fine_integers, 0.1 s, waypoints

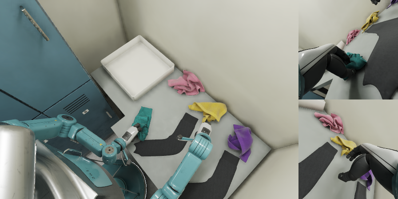R 541 -298 903, 0 0 -100, 100 0 0, 60, tips 15 9 124, 21 84 125, 4 84 125. L 388 -17 824, 39 1 -92, -92 -3 -39, 22, tips 16 -26 124, 21 -63 126, 4 -64 126. Base. Camera 266 -257 1744, 31 30 -90, 57 -82 -7
54082,-29760,90298,22207,22214,-4,5957,1532,947,12415,2106,8405,12544,393,8403,12501,38797,-1651,82374,-20307,19627,-4029,2197,1552,-2642,12416,2092,-6268,12618,418,-6409,12559,0,0,0

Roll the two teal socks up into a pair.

54069,-29846,90226,22202,22227,-6,5948,1518,976,12414,2109,8437,12542,391,8457,12480,39063,-1584,81970,-20335,19679,-3927,161,1552,-3042,12416,2096,-5823,12518,417,-5692,12562,2,1,0
